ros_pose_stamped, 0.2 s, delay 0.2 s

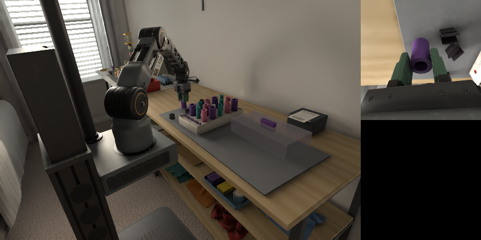R 514 307 77, 0 -1 -100, 3 -100 1, 35. Base. Camera -175 -673 510, 50 75 -43, 81 -59 -8
pose: {position: {x: 0.5137, y: 0.3073, z: 0.0766}, orientation: {x: 1.000, y: 0.013, z: 0.000, w: 0.004}}
gripper: {position: 0.0347}
base: {forward: 0.0000, left: 0.0000, turn_left: 0.000}

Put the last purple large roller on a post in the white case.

pose: {position: {x: 0.5213, y: 0.2466, z: 0.1457}, orientation: {x: 1.000, y: 0.013, z: -0.001, w: 0.004}}
gripper: {position: 0.0288}
